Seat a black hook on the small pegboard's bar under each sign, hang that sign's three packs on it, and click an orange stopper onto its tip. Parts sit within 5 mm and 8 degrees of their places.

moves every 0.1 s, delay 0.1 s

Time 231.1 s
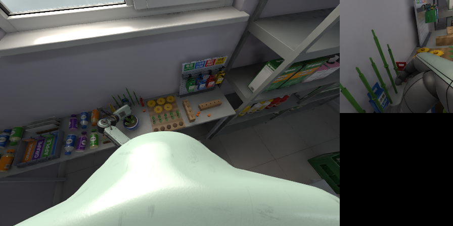C560 R410686375470562573591496541035t519519649i520593650m508552590r486548580e470655267

R501498501505505502500
R501498501504504502500
R501498501502503501500
R501499501501502500500
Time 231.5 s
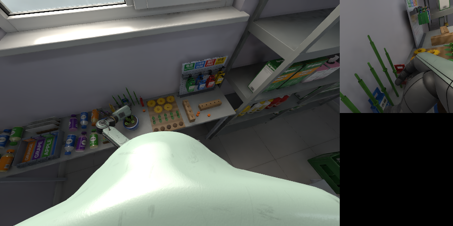C560 R411685376474556578594496534035t519519649i520593650m508552590r486549580e468654268

hold
R500500500
hold
R500500500
R499502503
R498504506
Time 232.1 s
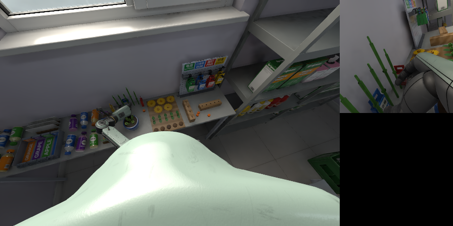C560 R411685376475556579594495533035t519519649i520593650m508552590r486549580e467654268

R497507511
R497510514
R496511516
R496511515
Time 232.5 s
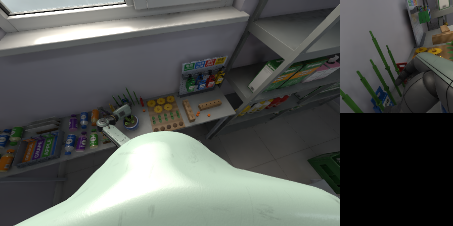C560 R410688381475556579594495533035t519519649i520593650m508552590r486549580e464652271

R496509512
R497507510
R497506510
R497506509
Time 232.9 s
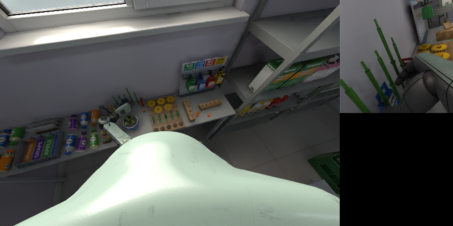C560 R408692386475556579594495533035t519519649i520593650m508552590r486549580e460649276

R497506509
R497506509
R498506507
R499504506i499502499
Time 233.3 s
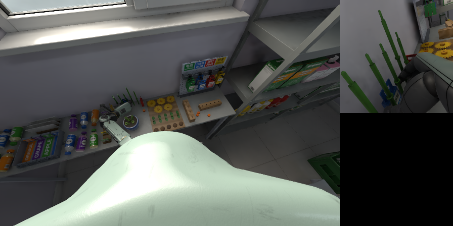C560 R407695390475556579594495533034t519519649i520592650m508552590r486549580e457646280

hold
hold
hold
Rt500502500i500501500
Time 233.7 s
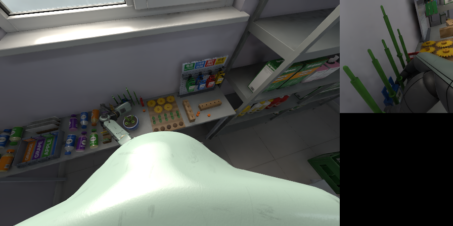C560 R406696392475556579594495533033t519520649i520590649m508552590r486549580e456645281

Rt500501500
Rt500505499i500497500m500500498r500500499
Rt501509499i501492500m500499496r500500496
Rt501513498i501488498
Rm500500496r500500496
Rt500513498i501489498m500500496r500500497
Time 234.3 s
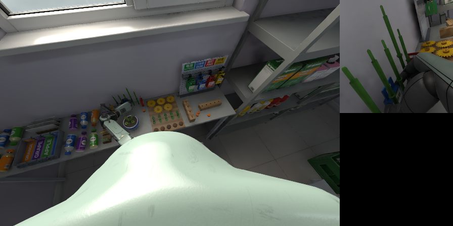C560 R407696392475556579594495533028t520523648i520588650m508552587r486549577e456645281

R501498499t500512499i501490499m500500496r500500497
R502494498t501511499i501491499m500500496r500501497
R501487498t501509499i501492499m500500496r500501497
R501481499t501506499i501494499m500500496r500501497
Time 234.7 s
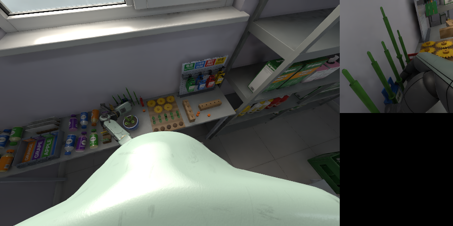C560 R407695392475556579594495533027t519524649i519587650m508552582r486549573e457646280

R500478499t501505499i501496499m500501497r500501497
R500477500t501504500i501497500m500501500r500501499
R501477500t501504500i500499500m500501502r500500501
R501478500t501505500i500497500m500500504r500499503
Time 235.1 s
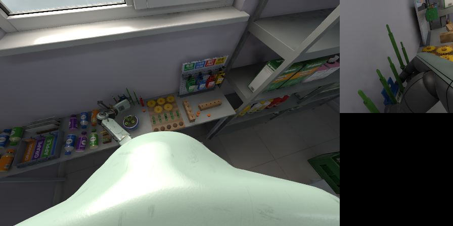C560 R407686391475556579594495533029t519522649i520587650m508553578r486550569e459647279

R501476501t501504500i501499500
R501477501i501499500m500500503r500500503
R500478500t500502500i500499500m500500503r500500503
R500478500m500500503
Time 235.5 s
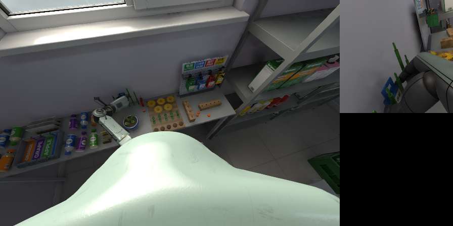C560 R407677391475556579594496533029t519522649i520588650m508553582r486549572e459648278

R500478500r500499502
R500477500t500501499m500500502r500499502
R500477500i500499500m500500502
R500478501m500500502r500500502
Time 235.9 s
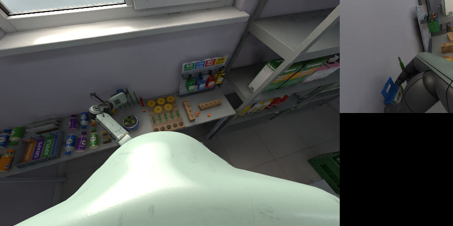C560 R407666391475556579594495533029t519522649i519589650m508552585r486549576e459648278

R500478501
R501477500t500504500i500497499r500501500
R500477500i501496499m500500498r500500498
R501478500t501505500i501495499m500500497r500500497
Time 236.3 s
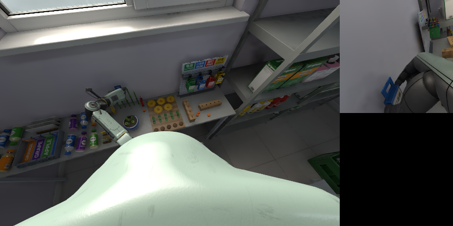C560 R407656391475556579594495533029t519522648i519589650m508552587r486549577e458647279

R506481497t501507499i501493499m500500496r500500497
R514485492t501508499i501492499m500500496r500500497
R527490485m500500496r500501497
R539495480t500507499i500493499m500500496r500501497
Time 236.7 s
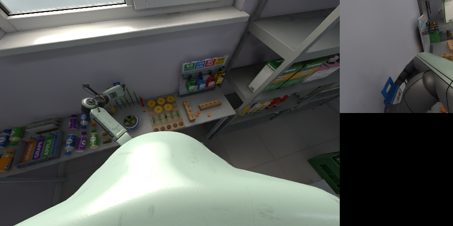C560 R410648389475556579594495533028t519523649i520588650m508552582r486549574e459647279

R549500476500501500500t500506499i500494499m500501497r500501497
R555502474500502500500t499506499i500496499r500501498
R558505477t500502500i499506501m500500507r500499507
R558505481m500500508r500499507
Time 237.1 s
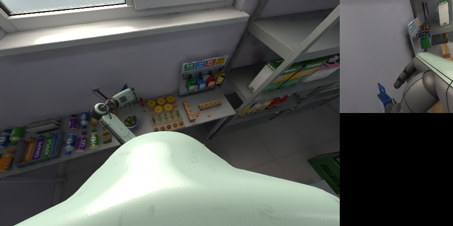C560 R430646379475556579594496533022t519527648i520582649m508553578r486550570e474656269

R559505486m500500507r500499507
R560504490500502499500i500501500m500501504r500499504
R561504495
R561504499501502500500m500500502
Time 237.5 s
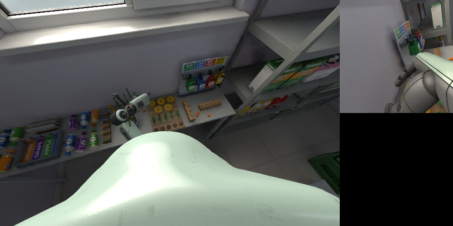C560 R456648372476556579595496532027t519525648i519589650m508553587r487549578e490661256

R560505501
R559505502m500499502
R557504502500502499500
R556503502
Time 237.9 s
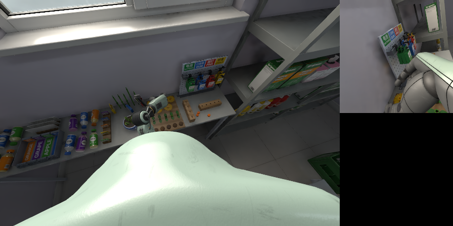C560 R479650372476556579595496531028t519524648i519589650m508553588r487548580e499662244

R554504503
R553504503
R552504503501502500500
R553504503
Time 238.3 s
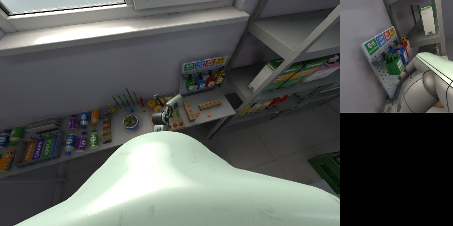C560 R507652373477556580595496530027t519524648i519589650m508552590r487548580e499662239

R554505505
R555504509500502499500
R556504515
R556505522
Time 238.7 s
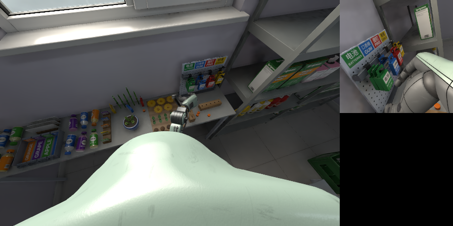C560 R530653375478555580596495529027t519524648i519589650m508552590r487548580e498662241

R554505528500502500500
R551504534
R548504538
R539503533499502499500
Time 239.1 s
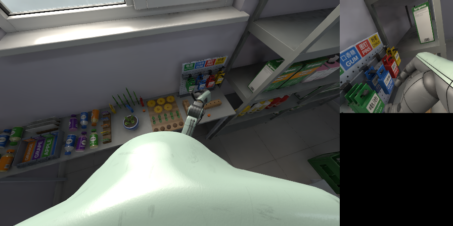C560 R554655386479555581596496528027t519524648i519589650m508552590r487548580e504661257

R528502525
R515501514
R504500505
hold
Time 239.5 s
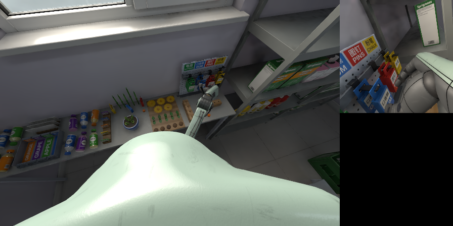C560 R567656397480556580596495527027t519524648i519589650m508552590r487548580e511658269

hold
hold
hold
R500500501
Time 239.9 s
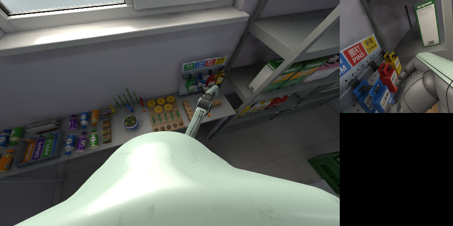C560 R567656397481556581596495526027t519524648i519589650m508552590r487548580e511658269

R500500501
hold
hold
R493501498t500501500i500498500
R485504494t500504500i500495500
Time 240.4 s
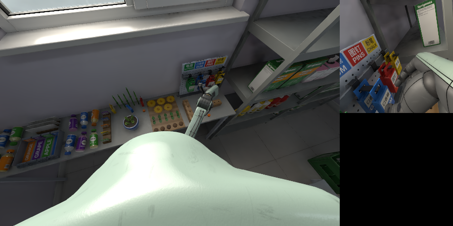C560 R567656397481556581596495526027t519524648i519589650m508552590r487548580e511658269

R472507488
R460510483t500504500i500495500
R451512480t500499500i500499500
R447513479499499500500t501508498i501491498m500500498r500500499
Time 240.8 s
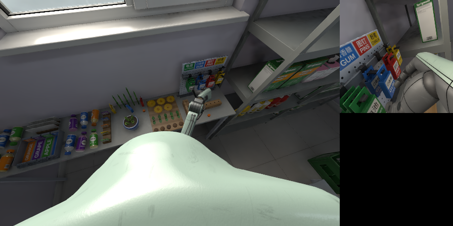C560 R553660392481556581596495526020t519528648i520584650m508552590r487548580e505660261

R445513481498497499500t500500501i500498500m499500500r500501500
R444514485497496499500t500501500i500498500r500501500
R443514489495495498500t500509498i501491498m500500498r500500498
R442513492494494497500t500501500i500501500m500501501r500499500
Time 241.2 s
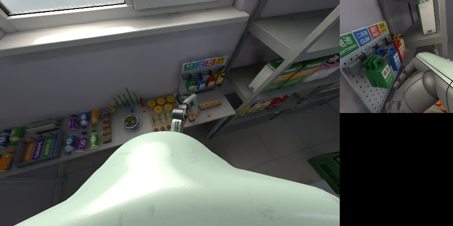C560 R528666384480559578595494529017t520530648i520580650m508552589r487549579e499662247

R442513496492492497500t500498501
R442513498491491496500
R441512499491491496500
R440513499491491496500
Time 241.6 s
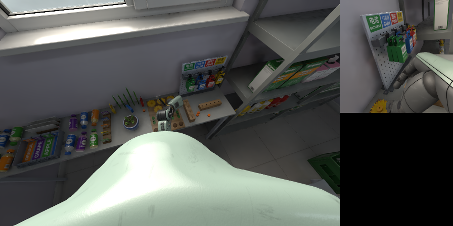C560 R502672381476569568591492540017t519531649i520581650m508553590r487548579e499662245

R440513499490490496500
R440513499490490496500
R441513499490491496500
R440513500490491496500
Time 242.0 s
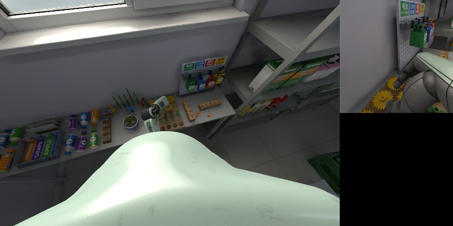C560 R476678380473579555585492552017t519531649i520581650m508553590r487548579e497662251

R440513500490491495500
R440512499491491495500
R440512499491491496500
R441512499490491496500
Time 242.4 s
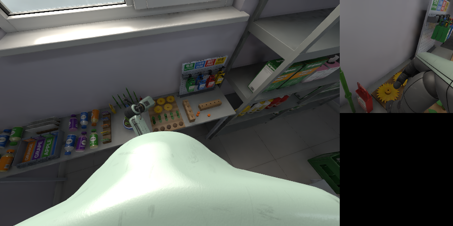C560 R450684379474588540577494563018t520531649i520581650m508553590r487548579e489660261

R441512499490491496500
R443512499491491496500
R454510499493493497500
R467506499495495498500
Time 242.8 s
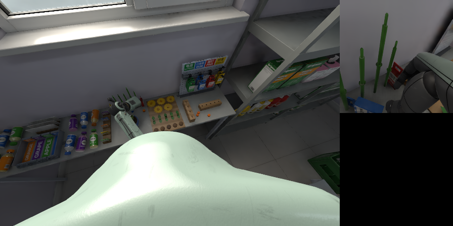C560 R425690378476594525568498573018t520531649i520581650m508553590r487548579e476655273

R484503499497497500500
R496500500
hold
hold
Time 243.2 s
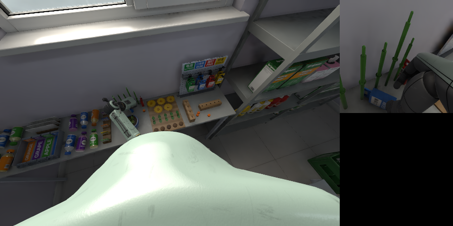C560 R418691377477595520566500575018t520531649i520581650m508553590r487548579e471653276

hold
hold
hold
R501500499
hold
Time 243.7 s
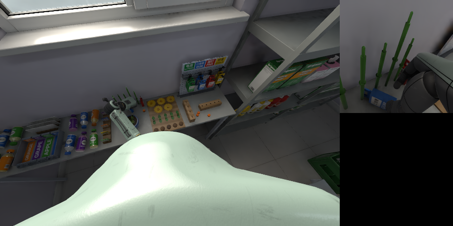C560 R419691377476595520566500575018t520531649i520581650m508553590r487548579e471653276

R500500500
hold
hold
R500505500
R499511501
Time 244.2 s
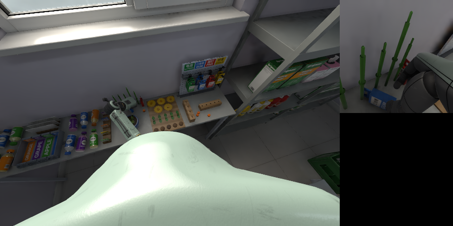C560 R419691377476595521566500575018t520531649i520581650m508553590r487548579e471653276

R498515502
R497516503
R497516503
R497513502
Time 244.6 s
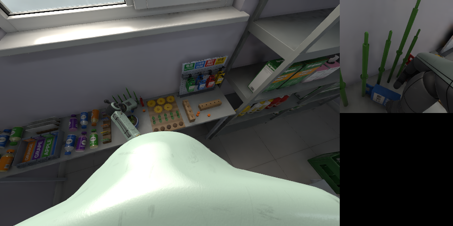C560 R418697378476595520566500575018t520531649i520581650m508553590r487548579e471653276

R497509501
R498506501
R499503501
hold
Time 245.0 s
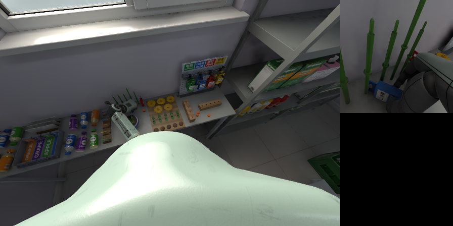C560 R417702379476595520566500575018t520531649i520581650m508553590r487548579e470652277

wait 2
Rt500505500i500498501
Rt500506500i500496501
Rt500506500i500495500
Rt500502500
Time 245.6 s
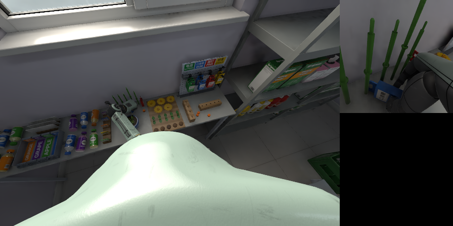C560 R416702379476595521566500575013t520534649i520580651m508553590r487548579e470652277

Rt500504499i501494499m500499499r500501500
Rt500501500i500498500
Rt500502499i500498499
Rt501507498i501494498m500500498r500500498
